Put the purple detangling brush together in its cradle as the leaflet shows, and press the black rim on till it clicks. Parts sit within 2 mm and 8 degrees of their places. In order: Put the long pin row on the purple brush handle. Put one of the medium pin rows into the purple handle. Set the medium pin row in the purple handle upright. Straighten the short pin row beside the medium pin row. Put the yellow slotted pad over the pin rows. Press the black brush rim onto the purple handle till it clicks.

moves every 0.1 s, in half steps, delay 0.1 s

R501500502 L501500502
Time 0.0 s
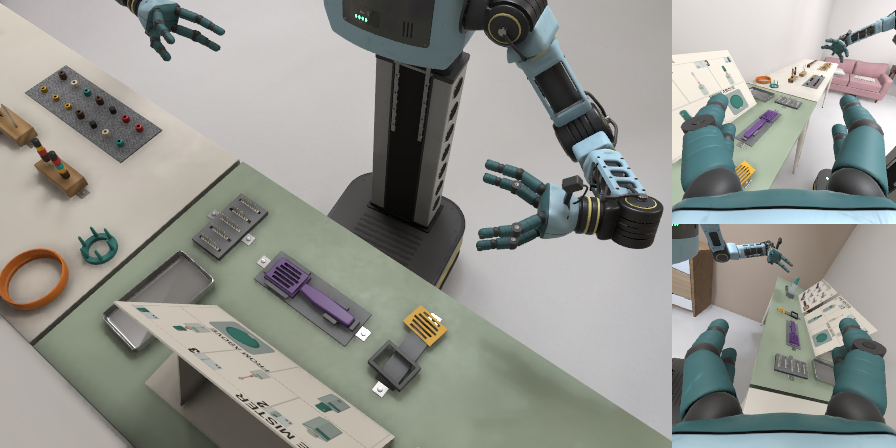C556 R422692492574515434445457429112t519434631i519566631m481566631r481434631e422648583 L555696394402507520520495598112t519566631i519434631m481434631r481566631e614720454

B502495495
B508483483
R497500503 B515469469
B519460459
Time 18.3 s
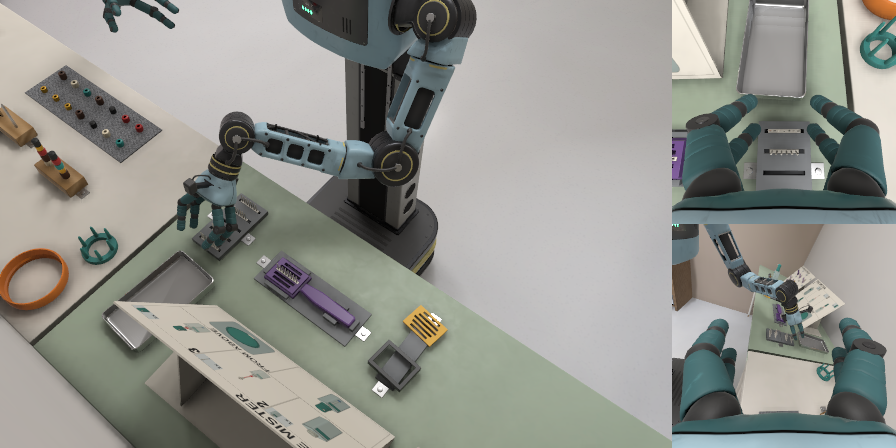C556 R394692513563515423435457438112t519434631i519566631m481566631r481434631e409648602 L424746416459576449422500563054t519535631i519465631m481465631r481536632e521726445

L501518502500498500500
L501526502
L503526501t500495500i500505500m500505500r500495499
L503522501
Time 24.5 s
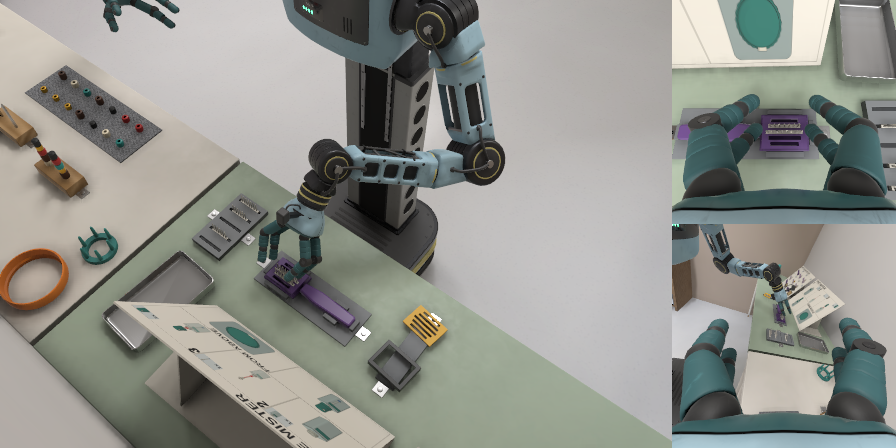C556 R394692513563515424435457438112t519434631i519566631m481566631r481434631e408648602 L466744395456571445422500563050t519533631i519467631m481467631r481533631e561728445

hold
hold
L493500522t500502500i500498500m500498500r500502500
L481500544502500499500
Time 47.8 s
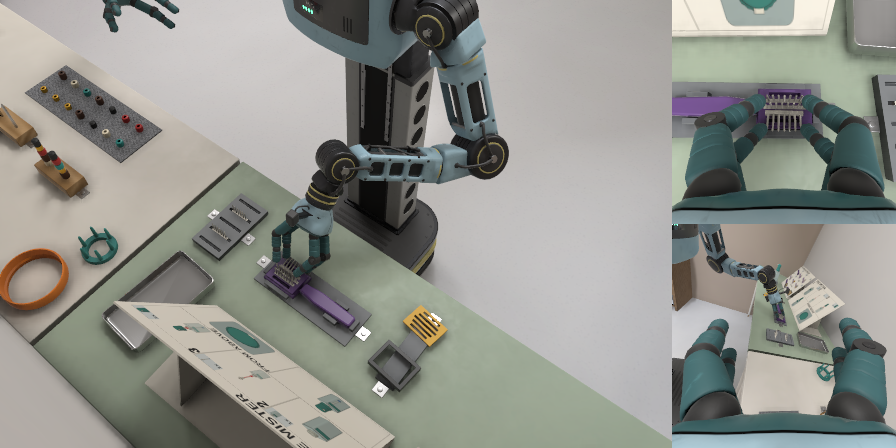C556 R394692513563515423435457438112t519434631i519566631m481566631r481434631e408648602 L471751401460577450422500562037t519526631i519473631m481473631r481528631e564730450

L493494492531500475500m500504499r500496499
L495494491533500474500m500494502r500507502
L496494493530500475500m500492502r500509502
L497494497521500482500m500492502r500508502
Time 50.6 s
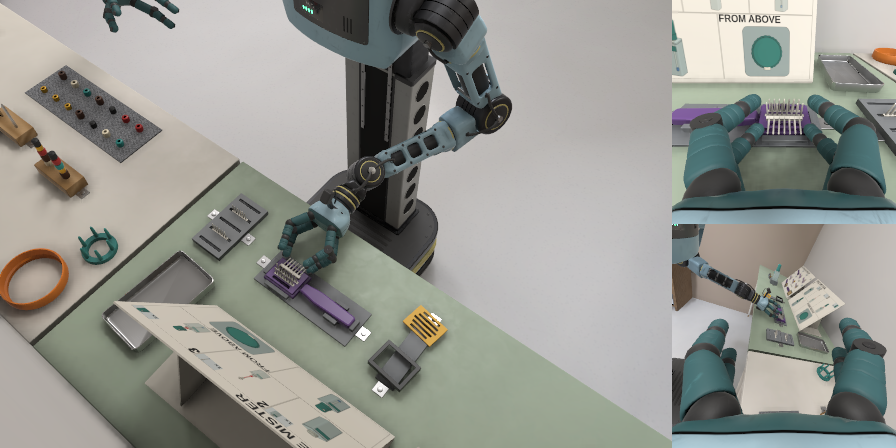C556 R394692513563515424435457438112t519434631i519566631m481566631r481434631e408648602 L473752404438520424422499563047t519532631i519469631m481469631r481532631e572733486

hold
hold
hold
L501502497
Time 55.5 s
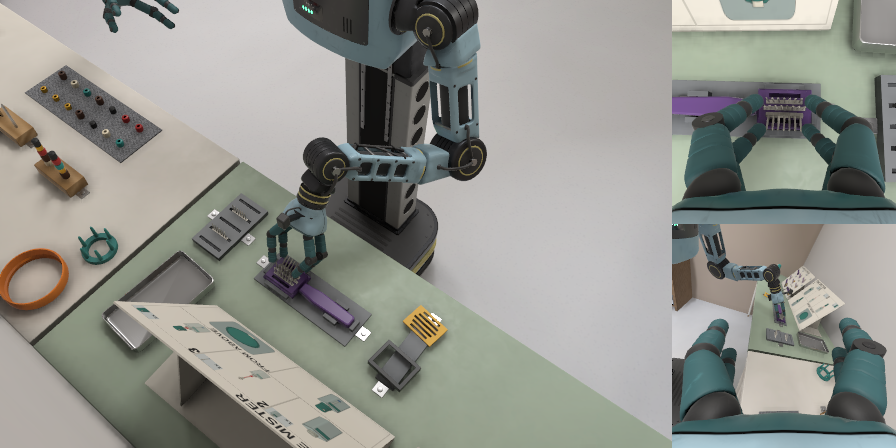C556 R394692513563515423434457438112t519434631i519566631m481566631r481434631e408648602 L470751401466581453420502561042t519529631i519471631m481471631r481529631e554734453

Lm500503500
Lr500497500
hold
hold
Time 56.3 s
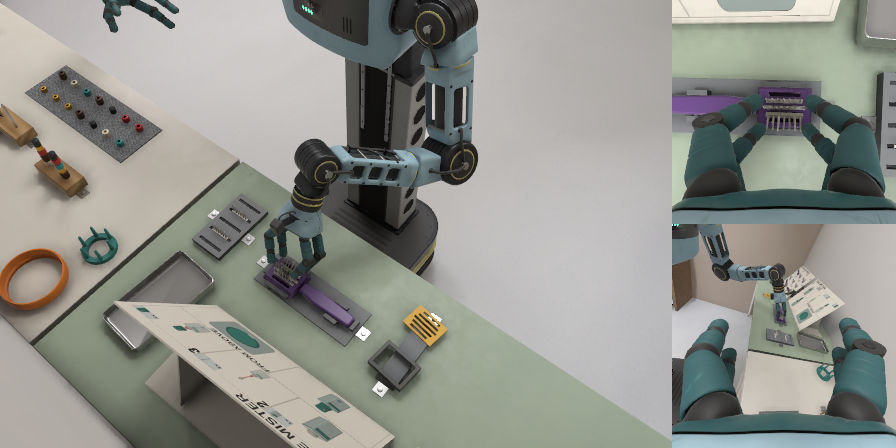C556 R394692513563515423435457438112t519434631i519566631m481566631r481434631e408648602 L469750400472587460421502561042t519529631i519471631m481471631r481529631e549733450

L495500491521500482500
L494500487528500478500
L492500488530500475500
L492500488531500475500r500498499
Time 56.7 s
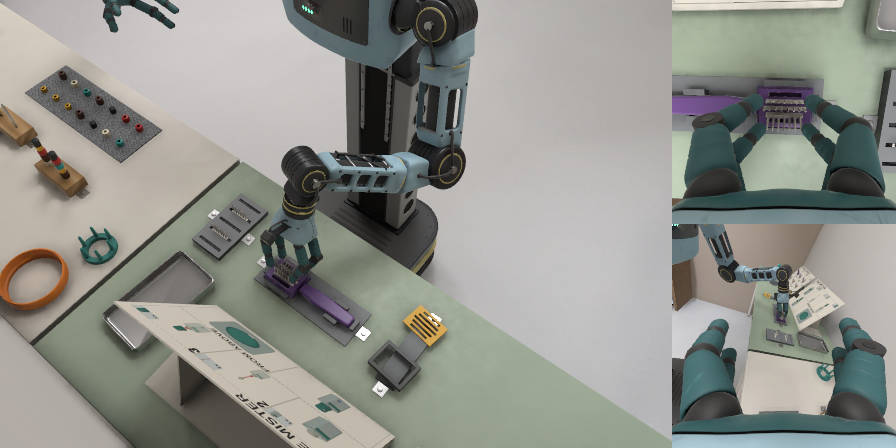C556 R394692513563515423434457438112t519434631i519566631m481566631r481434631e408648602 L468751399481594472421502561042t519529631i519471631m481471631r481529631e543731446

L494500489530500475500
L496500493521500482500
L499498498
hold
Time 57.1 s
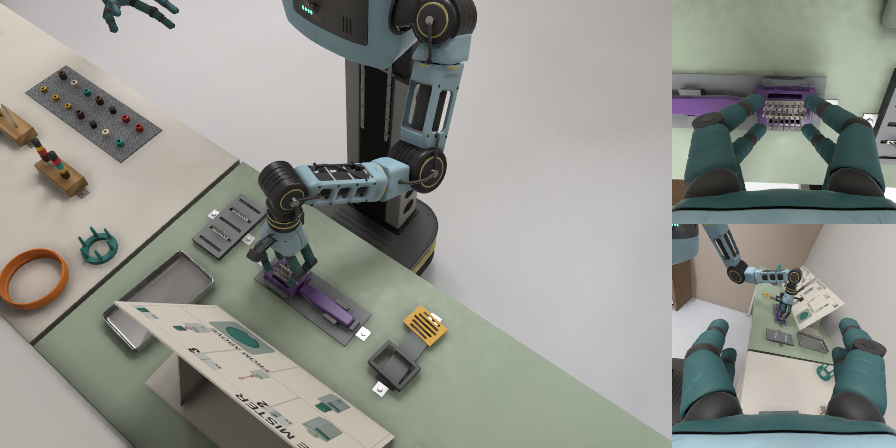C556 R394692513563515423434457438112t519434631i519566631m481566631r481434631e408648602 L467751397494599487421503561042t519529631i519471631m481471631r481529631e532726440

Lm500503499
hold
hold
Lr500497500
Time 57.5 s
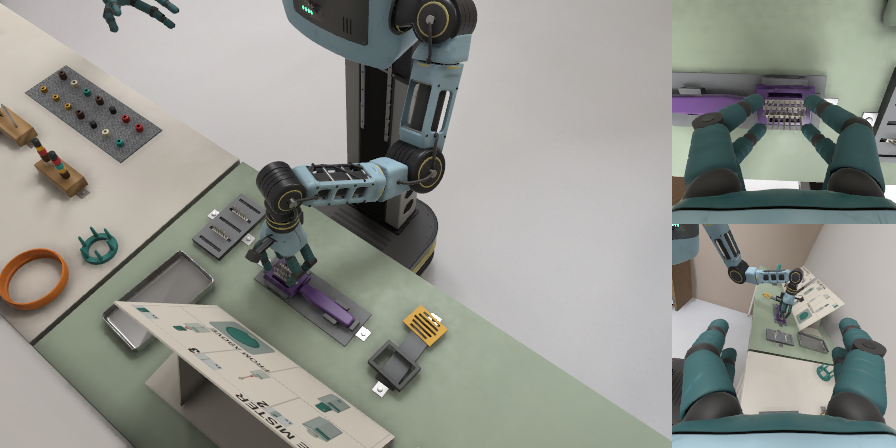C556 R394692513563515423435457438112t519434631i519566631m481566631r481434631e409648602 L467751398494599488421503561042t519529631i519471631m481471631r481529631e531726440

L502500499
L501500497504500499500
L501500496505500496500m500502500
L498500494507500496500
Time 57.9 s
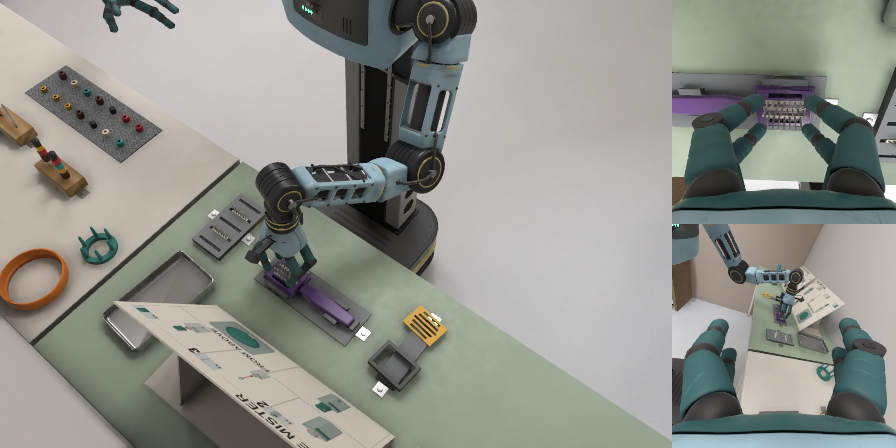C556 R394692513563515423435457438112t519434631i519566631m481566631r481434631e408648602 L467751397495599489421503561042t519529631i519471631m481471631r481529631e531726440

L496500495
L496500495
L498500494
hold
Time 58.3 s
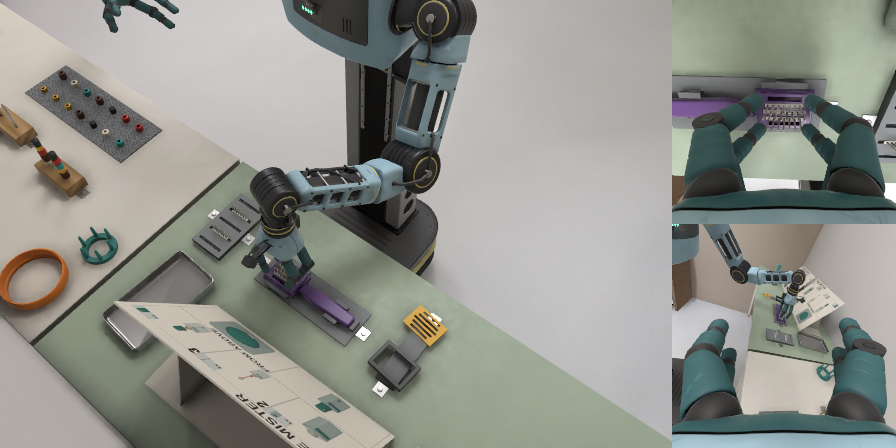C556 R394692513563515423434457438112t519434631i519566631m481566631r481434631e408648602 L466751396497600492421503561042t519529631i519471631m481471631r481529631e529724439

L501502496t500503500i500497500m500499500r500501500
Lt500504500i500496500m500497500r500503500
Lt500504500m500496500r500504500
hold
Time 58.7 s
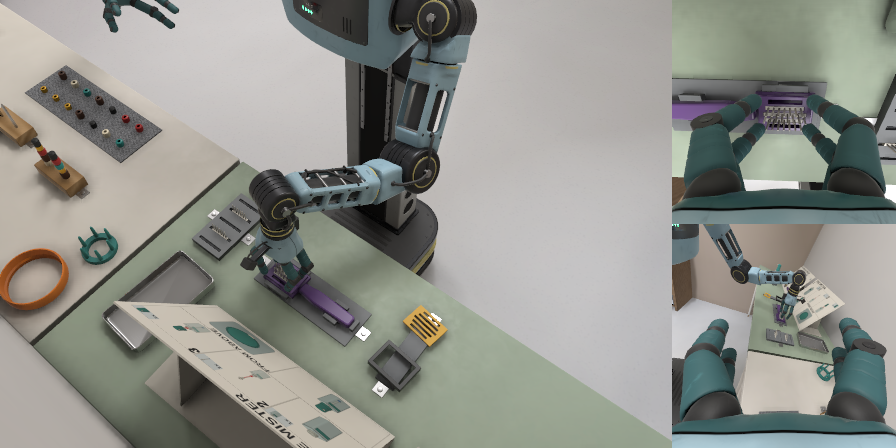C556 R394692513563515423435457438112t519434631i519566631m481566631r481434631e408648602 L466751396497600492421503561047t519532631i519468631m481469631r481530631e528724438

Lr500503500
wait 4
L503496501
L503494501
L503490501498500501500
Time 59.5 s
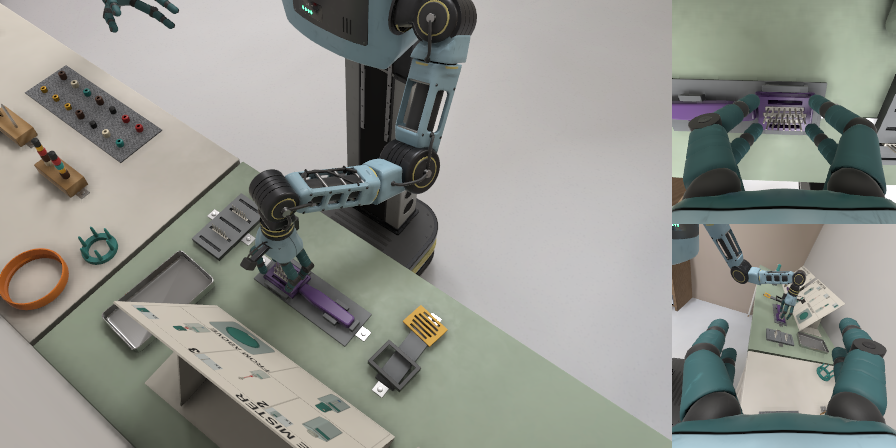C556 R394692513563515424435457438112t519434631i519566631m481566631r481434631e408648602 L466751396497600491421503561050t519533631i519467631m481467631r481533631e528724438

L503488501495500504500
L504486501487502511500
L504484501479502520500
L504482501471502527500
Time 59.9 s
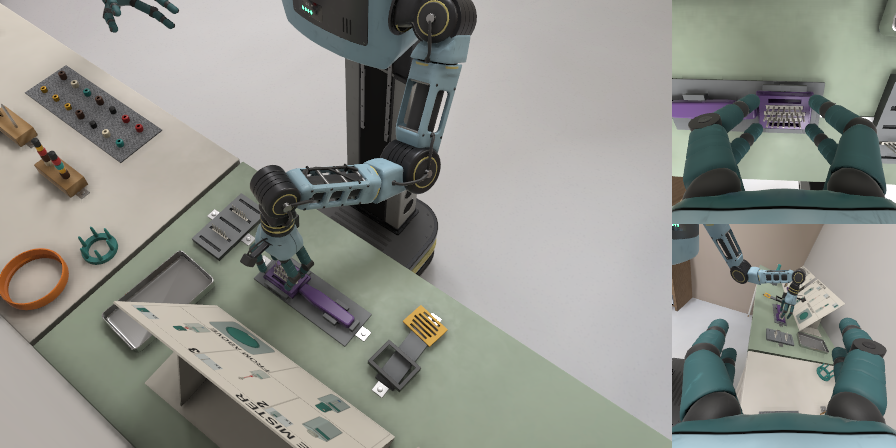C556 R394692513563515424435457438112t519434631i519566631m481566631r481434631e408648602 L466750396495599490421503562050t519533631i519467631m481467631r481533631e529725439

L504482501468502530500e558524522
L504484501468502530500
L503488501468502530500
L503490501468502530500
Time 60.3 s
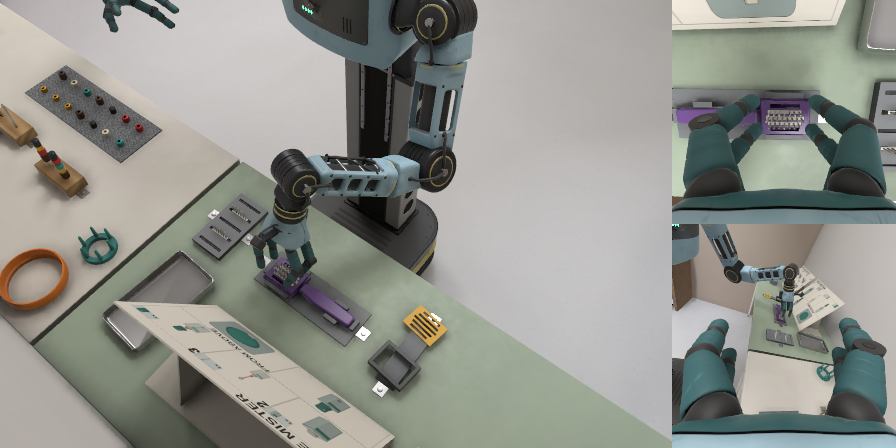C556 R394692513563515424435457438112t519434631i519566631m481566631r481434631e408648602 L466747395479593471422501562050t519533631i519467631m481467631r481533631e538729443

L503490501468502530500
L503492501476502523500
L503496501486500513500
hold
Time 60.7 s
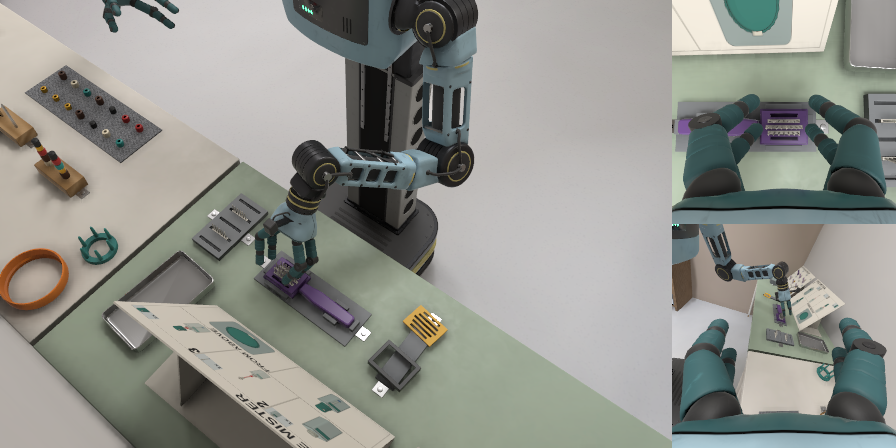C556 R394692513563515424435457438112t519434631i519566631m481566631r481434631e408648602 L465745395464582456422500563050t519533631i519467631m481467631r481533631e548732449

hold
hold
hold
hold
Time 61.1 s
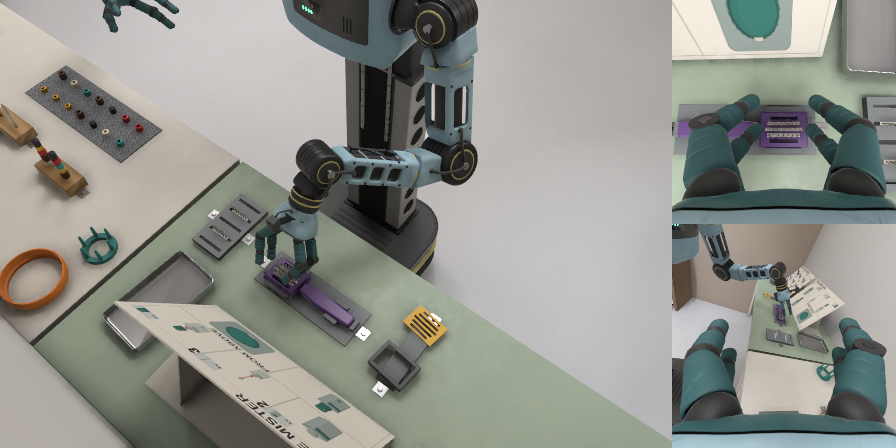C556 R394692513563515424435457438112t519434631i519566631m481566631r481434631e408648602 L465745395462580453422500563050t519533631i519467631m481467631r481533631e549733450

hold
L504498501
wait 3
L482500517t500499500i500502500m500502500r500498500
L460502532498500501500
L435502552497500503500e453506510
L418502564t500498500i500502500m500502500r500498500e441506514
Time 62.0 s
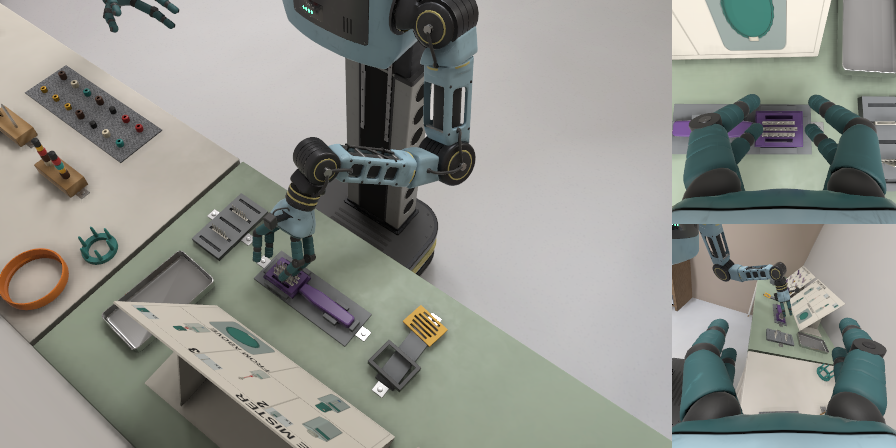C556 R394692513563515424435457438112t519434631i519566631m481566631r481434631e408648602 L463745397462580453422500563049t519533631i519468631m481468631r481533631e547733450

L409504573497500503500t500499500i500500499m500501500r500499500e432504517
L405504575497500503500i500500499m500499500
L410502571i500499500m500499500
L418502564497502503500
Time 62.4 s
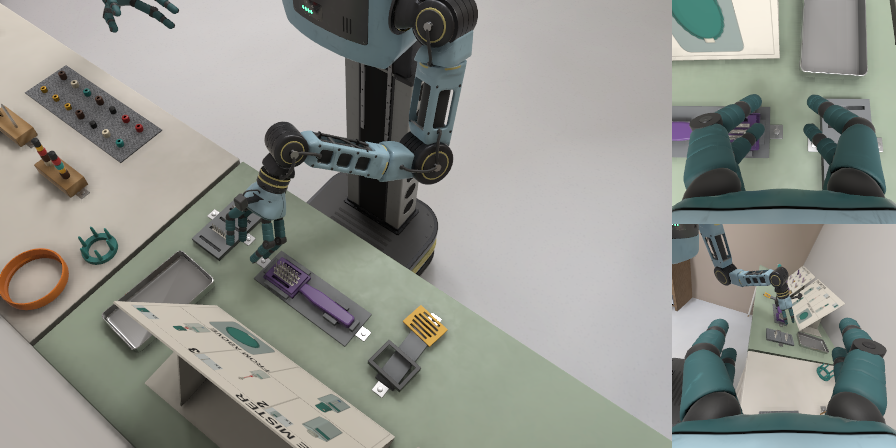C556 R394692513563515424435457438112t519434631i519566631m481566631r481434631e408648602 L447745408462579451422500562047t519532631i519469631m481469631r481531631e536734453

L430500555497502503500
L442500547497502505500
L456500538497500505500e466496512
L467502528497500503500
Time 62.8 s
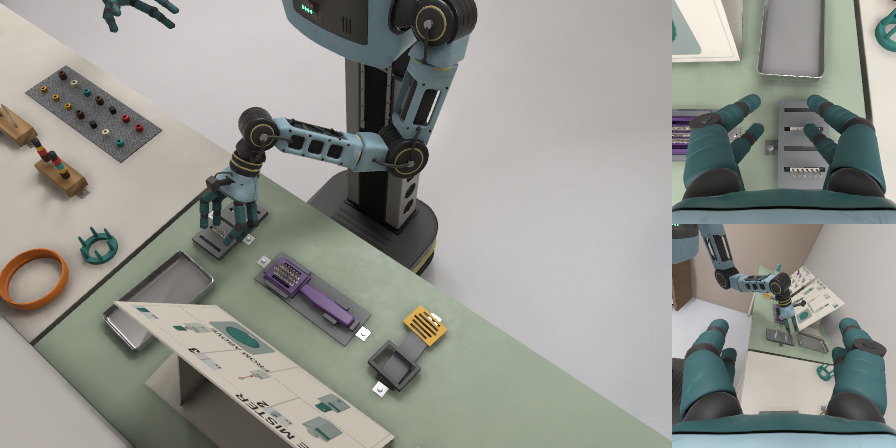C556 R394692513563515424435457438112t519434631i519566631m481566631r481434631e408648602 L435746417461577450422501563047t519532631i519468631m481468631r481531631e525733457

L480500517
hold
hold
hold
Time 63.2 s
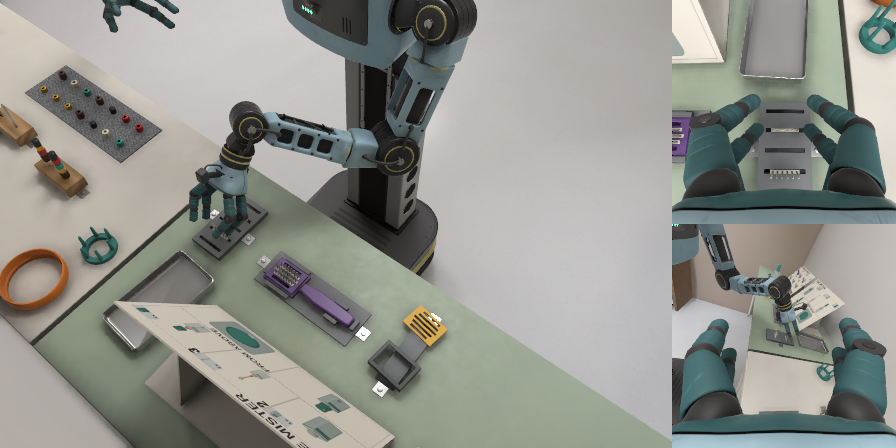C556 R394692513563515424435457438112t519434631i519566631m481566631r481434631e408648602 L429746422460576449422501563047t519532631i519468631m481468631r481531631e522733458

hold
L503508501
L503518501
L503526501
L504528499t500495500i500505500m500505500r500495500
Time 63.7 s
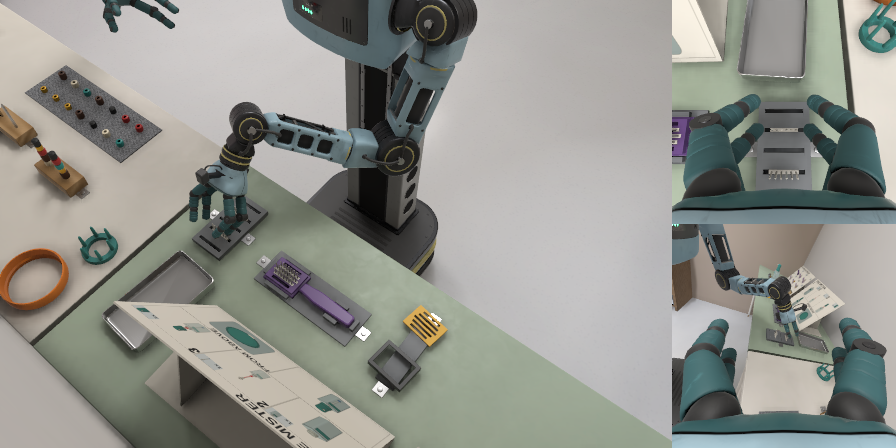C556 R394692513563515423435457438112t519434631i519566631m481566631r481434631e408648602 L429747422460576449422500563047t519532631i519468631m481468631r481531631e522733458

L504522499
L502516499501498502500t500495500i500505500m500505500r500495500
L503508501t500498500i500502500m500502500r500498500
Lt500498500i500502500m500502500r500498500
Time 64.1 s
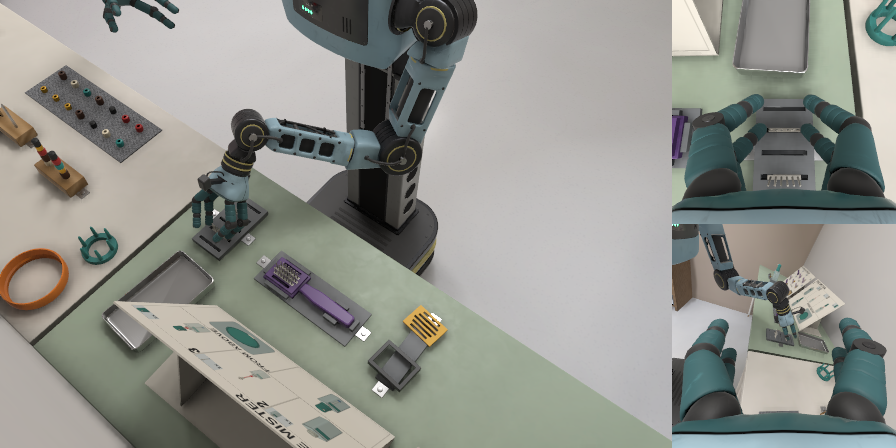C556 R394692513563515424435457438112t519434631i519566631m481566631r481434631e408648602 L429751421459576449422500562039t519527631i519472631m481472631r481527631e524734459

Lt500499500r500499500
hold
Li500501500
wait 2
L502482499
L504466499
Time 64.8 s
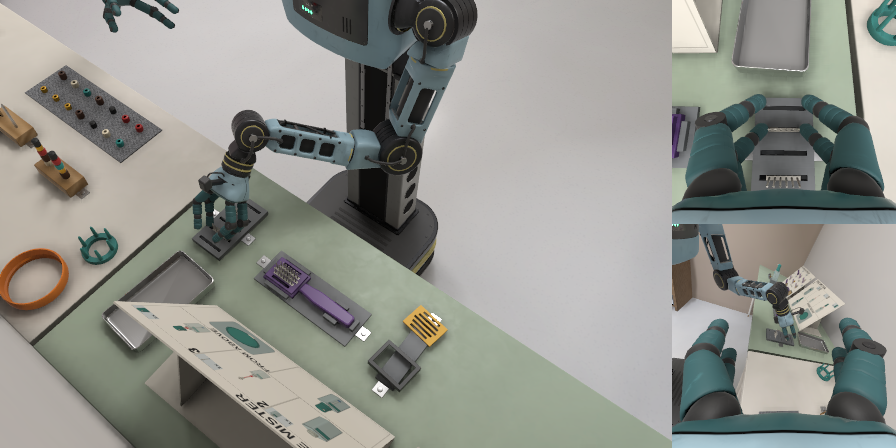C556 R394692513563515424435457438112t519434631i519566631m481566631r481434631e408648602 L429752422459576449422500562036t519526631i519474631m481474631r481526631e524734459

L514450487503500497500
L528446469506500494500e491486473
L547458444514502487500e497482461
L560474423520502483500e503480453
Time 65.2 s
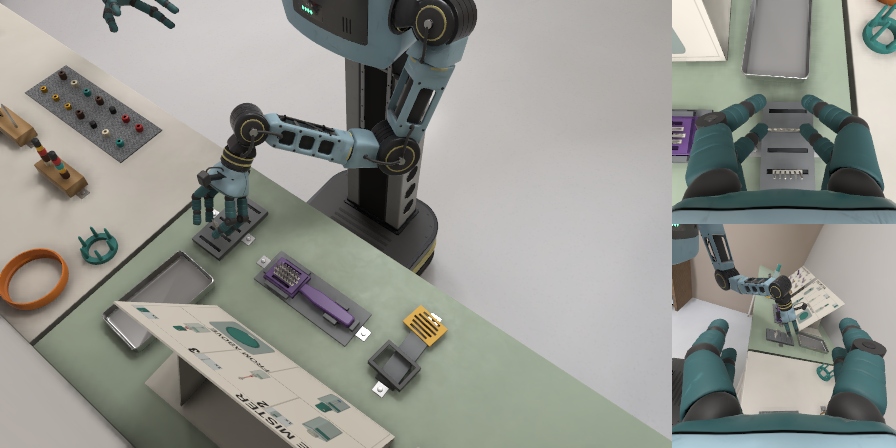C556 R394692513563515424435457438112t519434631i519566631m481566631r481434631e408648602 L430747421460577450422500562036t519526631i519474631m481474631r481526631e522733457

L571488410525500481500e507480451
L576496407526500478500e506478449
L576498407526500478500e504474448
L572500412526500478500e499468448
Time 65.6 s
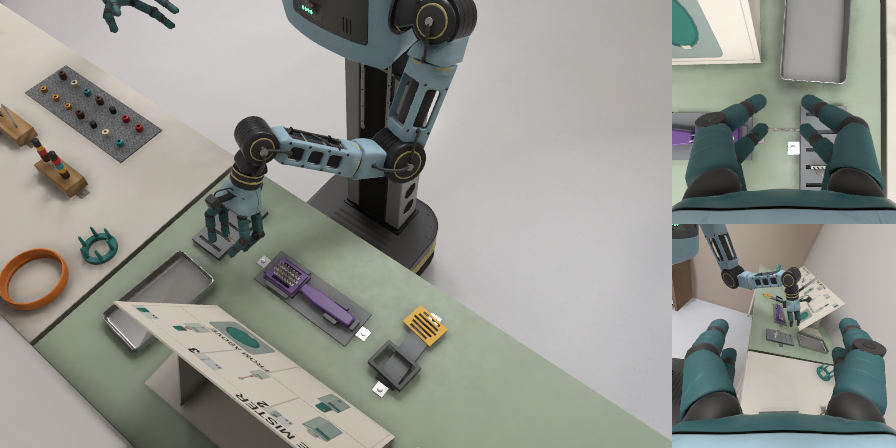C556 R394692513563515423435457438112t519434631i519566631m481566631r481434631e408648602 L442743406469587461422500563036t519526631i519474631m481474631r481526631e524730449

L566504421526500478500
L561508431526500478500
L554516448521500482500
L545522466514500487500
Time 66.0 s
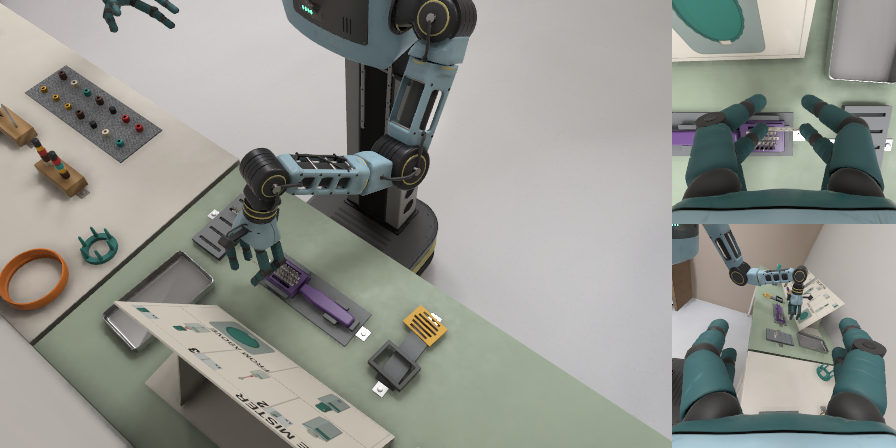C556 R394692513563515423434457438112t519434631i519566631m481566631r481434631e408648602 L453744392480595476422500563036t519526631i519474631m481474631r481526631e524724441

L533526487508500493500
L522526501
L512518504
hold
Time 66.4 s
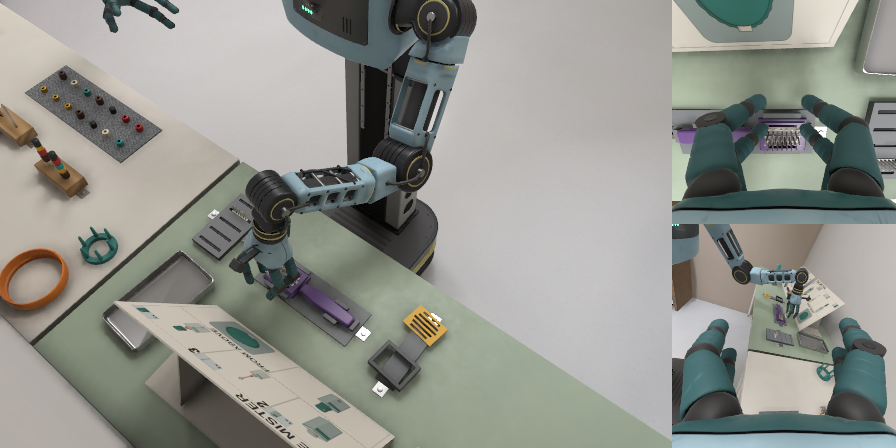C556 R394692513563515423435457438112t519434631i519566631m481566631r481434631e408648602 L459747389486598483422499563036t519526631i519474631m481474631r481526631e525723439

hold
L503500501
hold
hold
L504502501504498507500
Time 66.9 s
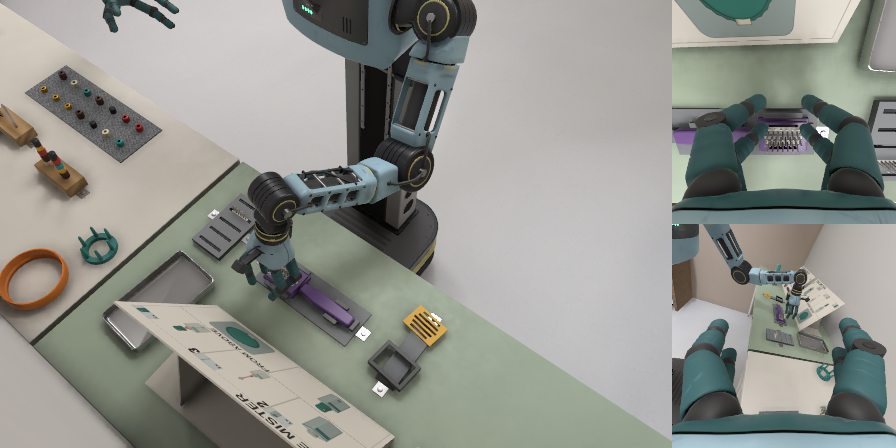C556 R394692513563515424435457438112t519434631i519566631m481566631r481434631e408648602 L460749389486598483422500563036t519526631i519474631m481474631r481526631e526724440

L508506499511498513500
L508510497511498513500
L506510498
L506506500499498509500
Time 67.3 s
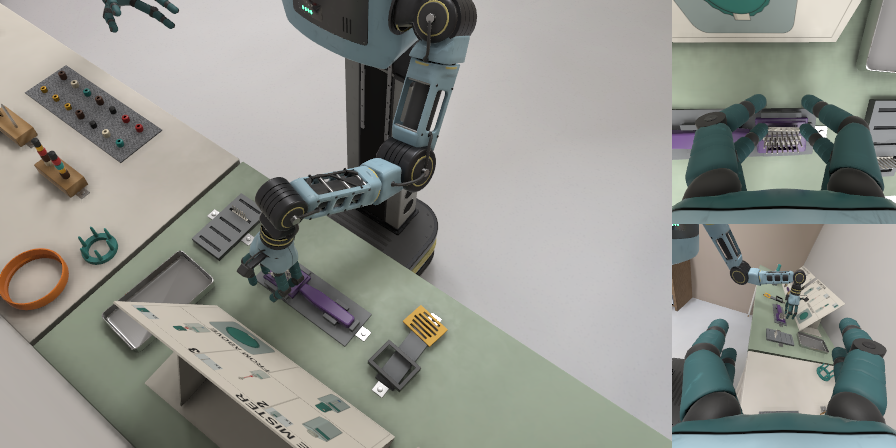C556 R394692513563515424435457438112t519434631i519566631m481566631r481434631e408648602 L461750389480597488422492562036t519526631i519474631m481474631r481526631e527725440

L507502502491498511500
L510498503482498517500
L512496504475498521500
L513494506474498522500
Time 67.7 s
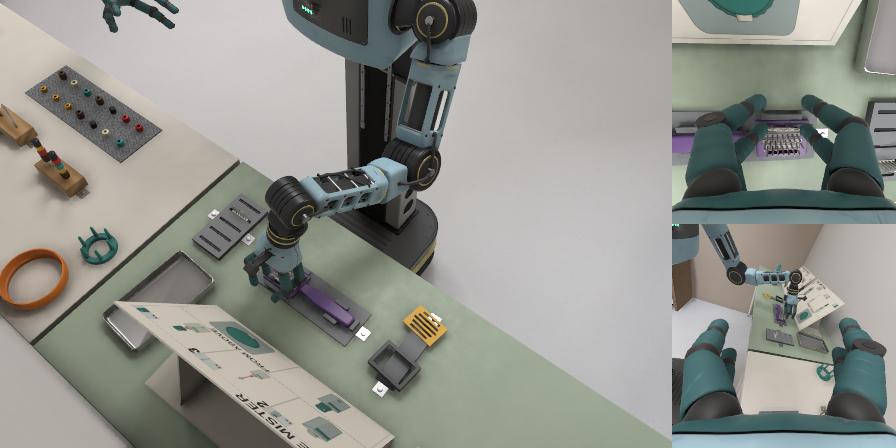C556 R394692513563515424435457438112t519434631i519566631m481566631r481434631e408648602 L461751389474595482422490562036t519526631i519474631m481474631r481526631e530727443

L513496508474498517500
L507498508475498508500
L503502508477498499500
L501502508480498496500
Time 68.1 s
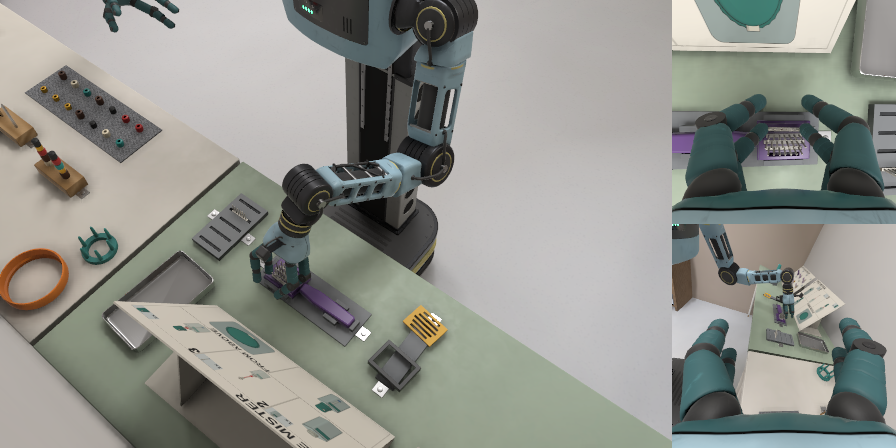C556 R394692513563515424435457438112t519434631i519566631m481566631r481434631e408648602 L462750390466588467422493562036t519526631i519474631m481474631r481526631e537732449

L501502508483500499500r500499500
L503502508485500505500e525506511
L505504509485500507500
hold
